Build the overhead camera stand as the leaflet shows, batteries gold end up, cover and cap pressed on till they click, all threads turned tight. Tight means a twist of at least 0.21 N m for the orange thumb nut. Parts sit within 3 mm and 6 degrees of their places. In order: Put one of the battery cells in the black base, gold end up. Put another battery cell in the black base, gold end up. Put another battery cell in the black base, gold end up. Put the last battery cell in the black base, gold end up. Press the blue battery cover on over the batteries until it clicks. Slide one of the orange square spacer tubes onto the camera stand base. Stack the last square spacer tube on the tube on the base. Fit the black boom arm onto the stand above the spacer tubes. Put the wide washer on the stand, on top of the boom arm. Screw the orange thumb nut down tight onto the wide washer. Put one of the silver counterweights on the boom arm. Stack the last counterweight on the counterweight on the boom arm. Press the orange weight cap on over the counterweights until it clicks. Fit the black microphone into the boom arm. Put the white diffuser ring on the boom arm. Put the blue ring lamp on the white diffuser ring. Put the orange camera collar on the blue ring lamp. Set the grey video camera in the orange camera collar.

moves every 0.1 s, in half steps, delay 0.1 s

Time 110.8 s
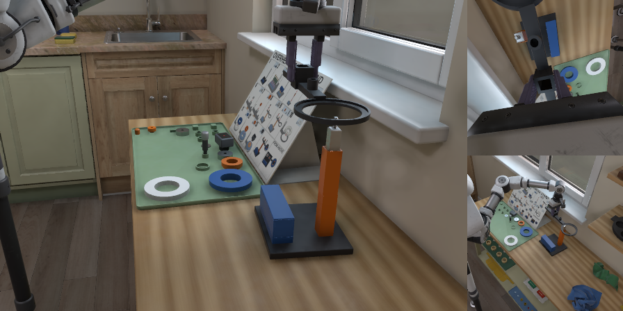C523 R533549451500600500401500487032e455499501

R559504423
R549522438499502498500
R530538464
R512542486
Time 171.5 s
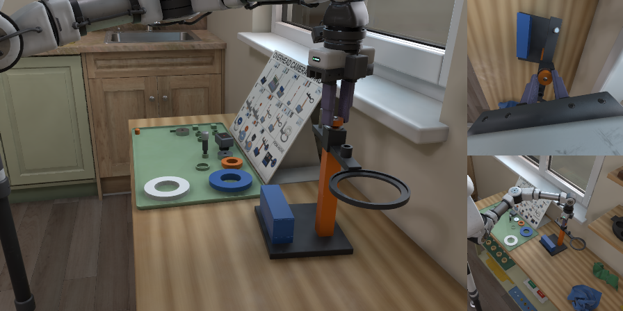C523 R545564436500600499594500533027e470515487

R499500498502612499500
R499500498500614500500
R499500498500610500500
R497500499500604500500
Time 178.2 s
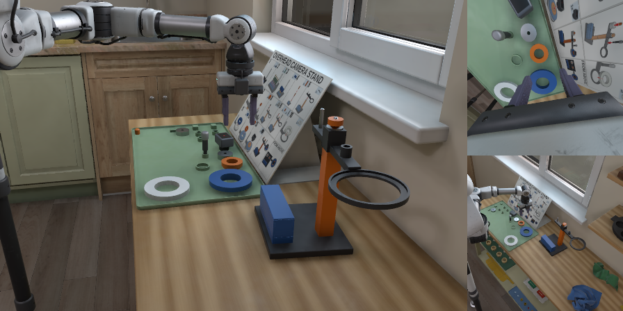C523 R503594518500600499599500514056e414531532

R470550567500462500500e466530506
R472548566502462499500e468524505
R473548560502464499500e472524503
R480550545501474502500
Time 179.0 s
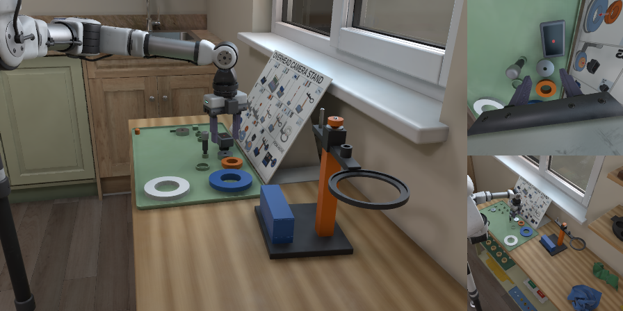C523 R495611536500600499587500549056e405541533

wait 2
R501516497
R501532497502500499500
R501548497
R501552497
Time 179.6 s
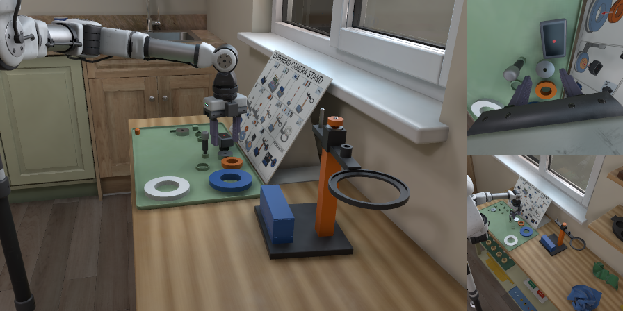C523 R495615536500600500587500549056e405544533

R501546497
R500532500
R500518500
R500506500
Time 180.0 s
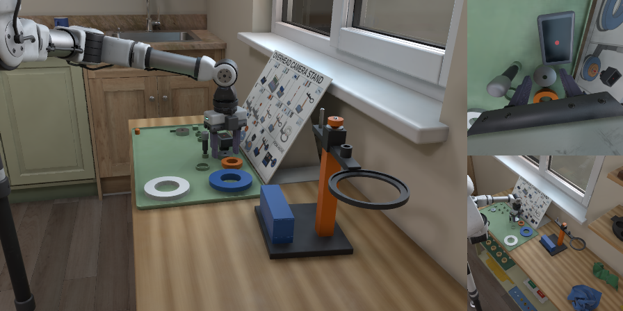C523 R495623536500600500587500549056e406547532

hold
R500498500500500500460
R500500500500500500460
R500500500500500500460
R500500500500500500460
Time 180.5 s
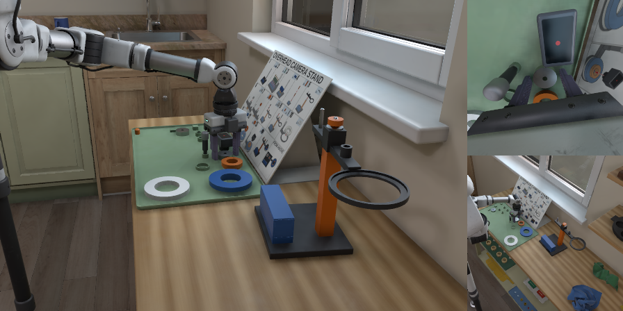C523 R495624536500600500587500549044e406547532

R500500500500500500490
R500500500500500500490
R500496500500500500490
R500480500
R501458502
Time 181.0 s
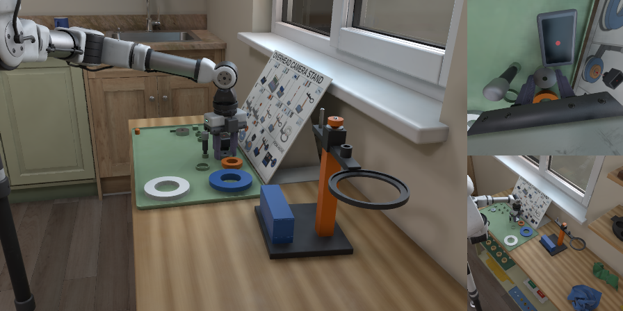C523 R495624536500600500587500549040e406547532

R500430500
R501410497
R505396492500496500500e499456505
R509394483500492500500
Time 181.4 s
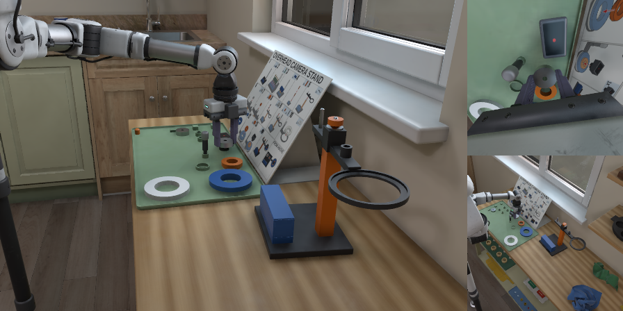C523 R495611536501600500587499549040e405541533

R514396473500488500500
R520398463498484501500
R525404452498480501500
R532412444500476500500
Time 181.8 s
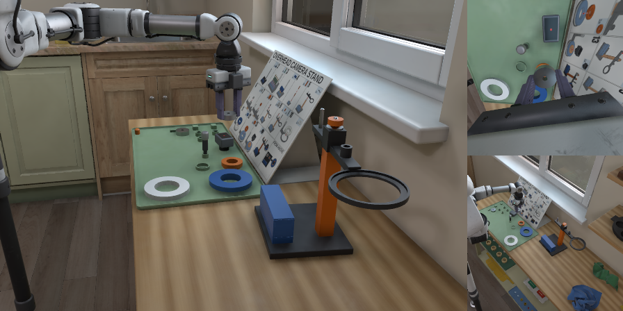C523 R498588529500600500582500557040e408529533

R537420434500472500500
R540428427500468500500
R542436422500466500500
R544440418500464500500
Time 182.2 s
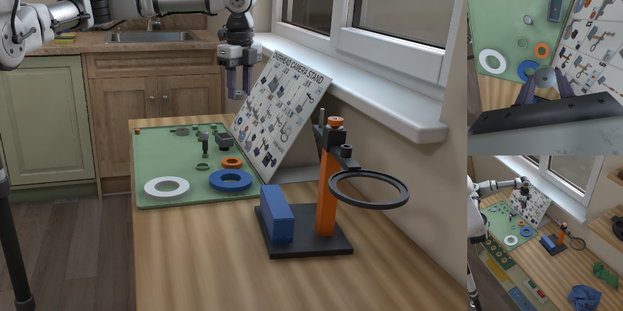C523 R506572516500600500569500572040e418520530

R546444417500464500500
R548448416500464500500
R549454415500464500500
R552460411500462500500
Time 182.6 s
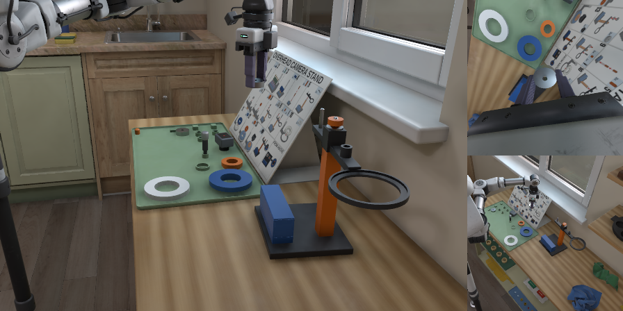C523 R514562501500600500552500586040e427515526

R553464410499462498500
R555470409499464498500
R555474409500464500500
R557480408500464500500
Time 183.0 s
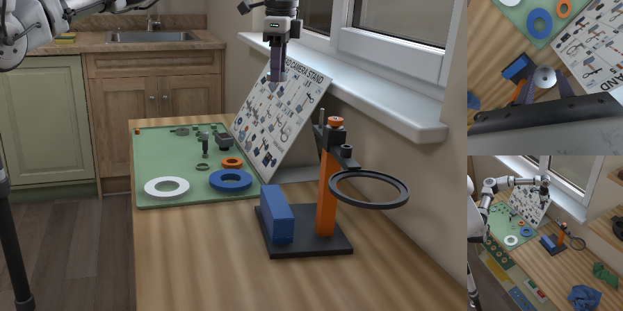C523 R526554481500600500525500597040e445508514

R560484409500464500500
R558488410499464498500
R551500418499468498500
R543514432501474497500
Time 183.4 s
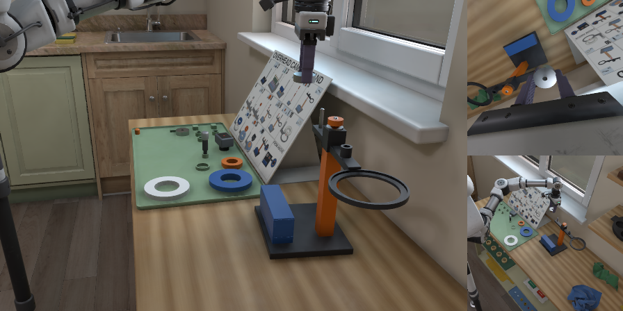C523 R538551462499600500499500600040e459506500

R527532459500484500500
R509540483500494500500
R500528500
R499510503
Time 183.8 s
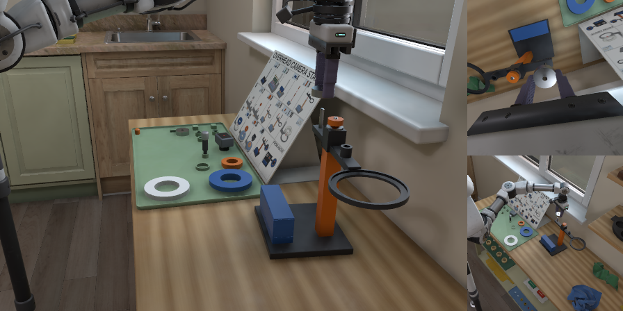C523 R543558455500600500490500599040e462509496

hold
hold
R502510499
R503518501
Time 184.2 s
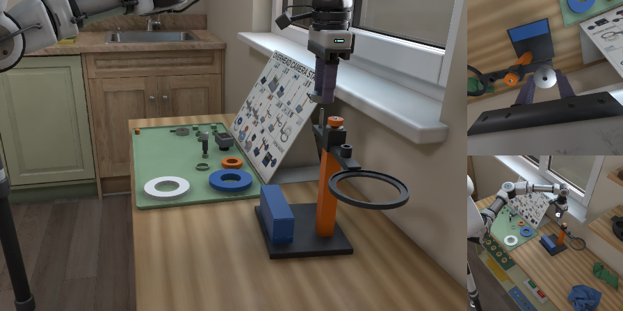C523 R543559455500600500490500599040e463510497

R503522501
R502516499
R500514500
R500516500
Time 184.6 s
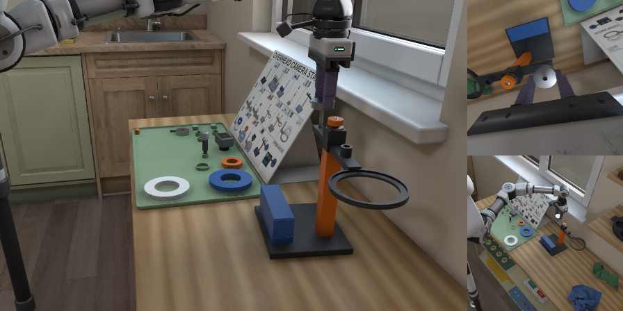C523 R543563455500600500490500599040e463512497

R500530500
R500542500
R500542500
R500534500
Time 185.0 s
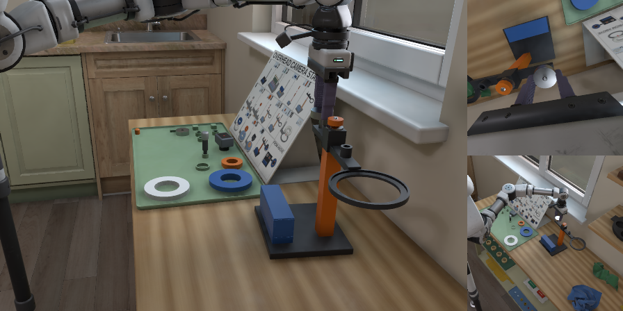C523 R543569455500600500490500599040e463515498

R499518498
hold
hold
R500500500
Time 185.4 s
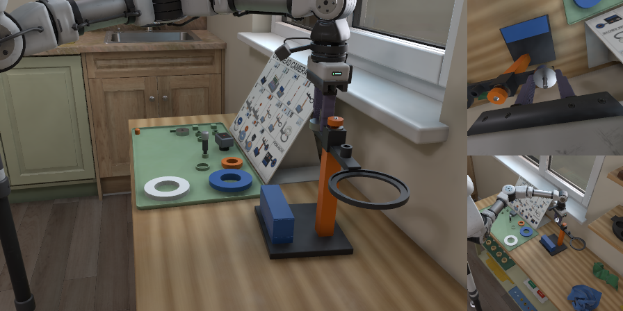C523 R543573455500600500490500599040e463516498

R500502500500500500516
hold
hold
hold
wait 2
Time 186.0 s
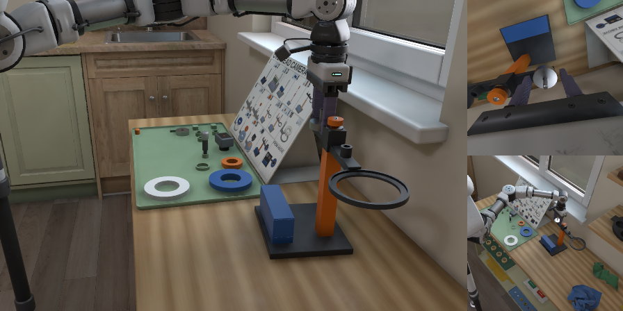C523 R543573455500600500490500599056e463516498

R500496500
R500478500
R498458504500498500500e499484498
R484434516500494500500e487472510
R469426535500486500500e470466527
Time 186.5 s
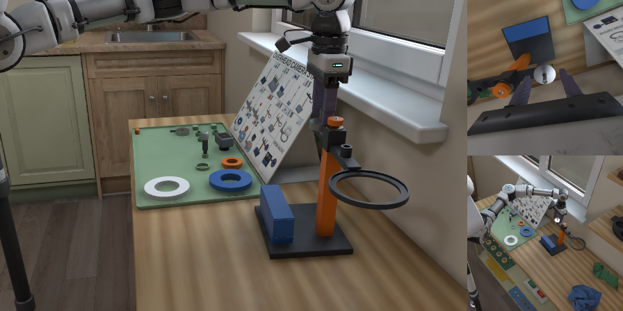C523 R542565456500600500488500599056e462513498

R449440558500478500500
R434464577500472500500
R427482585500470500500
R427488588500468500500
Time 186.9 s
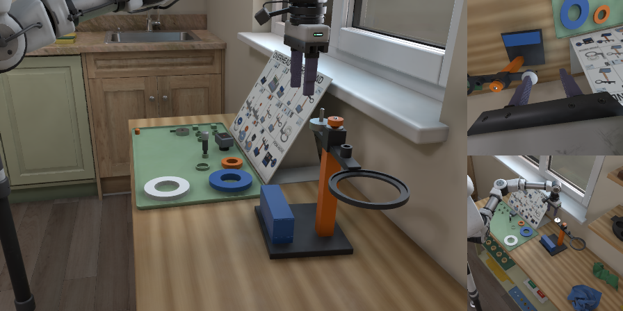C523 R530556470501600500471500596056e449508510

R427494588499466503500
R427500592499466503500
R430508593500466500500
R431512592500466500500
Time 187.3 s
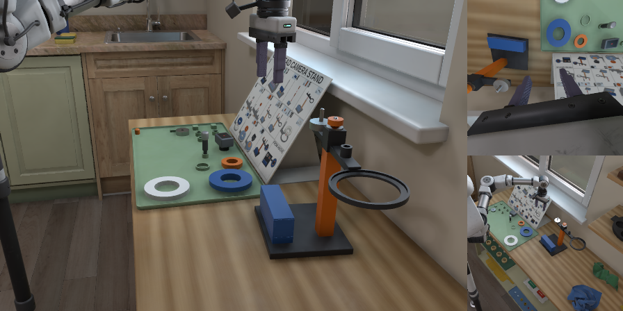C523 R515556488500600500449500586056e431506522

R433516591500466500500
R436522592499468503500
R439530592499468503500
R440536591500466500500e425522526
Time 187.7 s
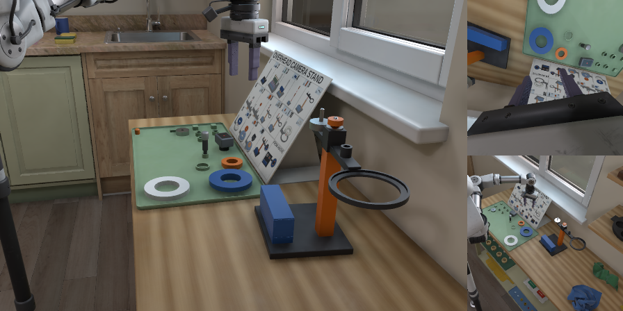C523 R502560507500600500431500572056e414508529

R442540590500466500500
R445544591500466500500
R448550592501468502500
R451554590501468502500
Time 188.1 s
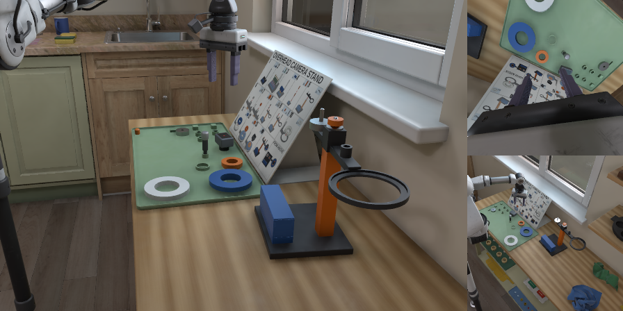C523 R491569525500600500416500554056e400513532

R453556586500468500500
R455560585500468500500
R455562585502470499500
R456564587502470499500
